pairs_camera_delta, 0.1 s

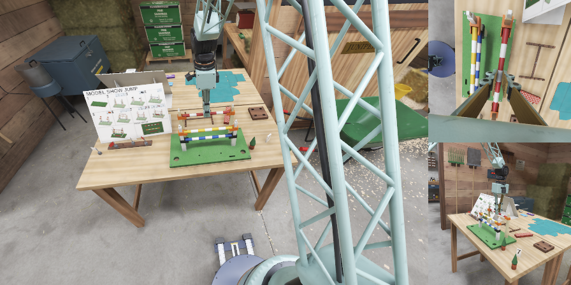R -40 -162 879, 0 66 75, -14 -74 66, 14. Base. Camera 754, 0 -66 -75

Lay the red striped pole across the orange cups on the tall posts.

position x=+0 y=+3 z=+2 rotation rx=+0.1 ry=+0.0 rz=+0.0 grip=-6 | base forward=+0 left=+0 turn_left=+0.0
